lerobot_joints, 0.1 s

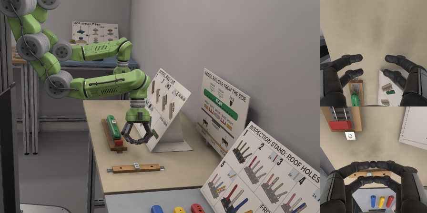R joints 0 20 3 82 122 124 119, 560 -256 65, 8 -25 -97, 96 27 1, 9, tips 18 -13 130, 18 12 131, -18 7 129, -18 -6 129. L joints 14 -28 70 61 134 129 -45, 438 289 98, 1 0 -100, 96 27 1, 45, tips 18 31 131, 18 -31 130, -18 -31 131, -18 30 130. Torso joints 831. Base. Camera 589 -1543 681, 3 94 -33, 100 0 9
{"right_j1.pos": -0.4, "right_j2.pos": 19.8, "right_j3.pos": 2.5, "right_j4.pos": 82.2, "right_j5.pos": 122.2, "right_j6.pos": 123.9, "right_j7.pos": 118.6, "right_grip.pos": 7, "right_thumb_x.pos": 18.4, "right_thumb_y.pos": -13.5, "right_thumb_z.pos": 130.2, "right_index_x.pos": 18.4, "right_index_y.pos": 11.8, "right_index_z.pos": 130.6, "right_middle_x.pos": -18.4, "right_middle_y.pos": 6.7, "right_middle_z.pos": 128.7, "right_ring_x.pos": -18.4, "right_ring_y.pos": -6.1, "right_ring_z.pos": 129.0, "left_j1.pos": 14.5, "left_j2.pos": -27.9, "left_j3.pos": 69.6, "left_j4.pos": 61.3, "left_j5.pos": 134.0, "left_j6.pos": 128.6, "left_j7.pos": -45.1, "left_grip.pos": 36, "left_thumb_x.pos": 18.4, "left_thumb_y.pos": 30.6, "left_thumb_z.pos": 130.7, "left_index_x.pos": 18.4, "left_index_y.pos": -30.8, "left_index_z.pos": 130.4, "left_middle_x.pos": -18.4, "left_middle_y.pos": -30.9, "left_middle_z.pos": 130.6, "left_ring_x.pos": -18.4, "left_ring_y.pos": 30.4, "left_ring_z.pos": 130.3, "t1.pos": 830.6, "forward.pos": 0.0, "left.pos": 0.0, "turn_left.pos": 0.0}

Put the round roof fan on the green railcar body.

{"right_j1.pos": -5.7, "right_j2.pos": 13.9, "right_j3.pos": 5.9, "right_j4.pos": 88.7, "right_j5.pos": 115.6, "right_j6.pos": 133.4, "right_j7.pos": 116.5, "right_grip.pos": 0, "right_thumb_x.pos": 18.4, "right_thumb_y.pos": -10.4, "right_thumb_z.pos": 129.2, "right_index_x.pos": 18.4, "right_index_y.pos": 6.8, "right_index_z.pos": 128.6, "right_middle_x.pos": -18.4, "right_middle_y.pos": 5.7, "right_middle_z.pos": 128.7, "right_ring_x.pos": -18.4, "right_ring_y.pos": -5.1, "right_ring_z.pos": 129.0, "left_j1.pos": 14.5, "left_j2.pos": -27.9, "left_j3.pos": 69.6, "left_j4.pos": 61.4, "left_j5.pos": 134.0, "left_j6.pos": 128.5, "left_j7.pos": -45.0, "left_grip.pos": 36, "left_thumb_x.pos": 18.6, "left_thumb_y.pos": 30.7, "left_thumb_z.pos": 130.9, "left_index_x.pos": 18.4, "left_index_y.pos": -30.4, "left_index_z.pos": 130.3, "left_middle_x.pos": -18.4, "left_middle_y.pos": -30.4, "left_middle_z.pos": 130.5, "left_ring_x.pos": -18.4, "left_ring_y.pos": 30.7, "left_ring_z.pos": 130.4, "t1.pos": 830.6, "forward.pos": 0.1, "left.pos": -0.1, "turn_left.pos": 0.0}
